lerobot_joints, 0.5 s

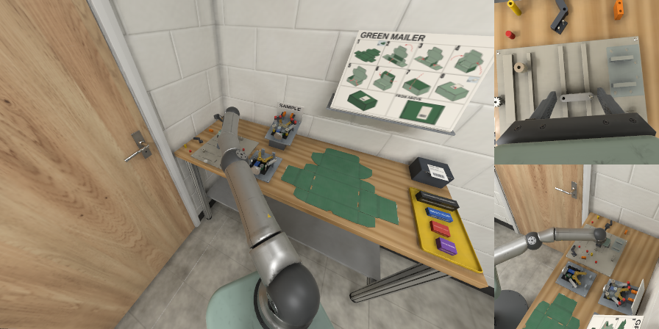R joints -7 77 -62 32 79 77 116, 828 -33 22, 28 24 -93, 65 -76 0, 79. Torso joints 479. Base. Head -21 44. Camera 9 121 627, 67 -26 -69, -36 -93 0
{"j1.pos": -6.7, "j2.pos": 77.1, "j3.pos": -61.6, "j4.pos": 31.5, "j5.pos": 78.7, "j6.pos": 76.8, "j7.pos": 116.1, "grip.pos": 72, "t1.pos": 479.3, "forward.pos": 0.0, "left.pos": 0.0, "turn_left.pos": 0.0, "pan.pos": -20.9, "tilt.pos": 43.9}

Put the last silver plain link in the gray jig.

{"j1.pos": -6.7, "j2.pos": 77.1, "j3.pos": -61.6, "j4.pos": 31.5, "j5.pos": 78.7, "j6.pos": 76.8, "j7.pos": 116.1, "grip.pos": 50, "t1.pos": 479.3, "forward.pos": 0.0, "left.pos": 0.0, "turn_left.pos": 0.0, "pan.pos": -20.7, "tilt.pos": 43.8}
